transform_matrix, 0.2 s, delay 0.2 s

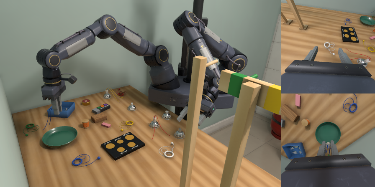R 527 -549 153, 0 0 -100, 99 11 0, 16. L 455 -14 117, 62 -53 -57, -65 -76 0, 70. Base. Camera 1245 -46 606, -89 -18 -42, -20 98 0
right matrix: -0.111 0.994 0.001 0.527 0.994 0.111 -0.001 -0.549 -0.002 0.001 -1.000 0.153; gripper: 0.016
left matrix: 0.437 -0.649 0.623 0.455 -0.372 -0.761 -0.532 -0.014 0.819 0.000 -0.574 0.117; gripper: 0.070
base: 0.000 0.000 0.000

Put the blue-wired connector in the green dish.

right matrix: -0.111 0.994 0.002 0.527 0.994 0.111 -0.002 -0.545 -0.002 0.002 -1.000 0.088; gripper: 0.000
left matrix: 0.437 -0.649 0.623 0.456 -0.374 -0.761 -0.531 -0.014 0.818 -0.001 -0.575 0.117
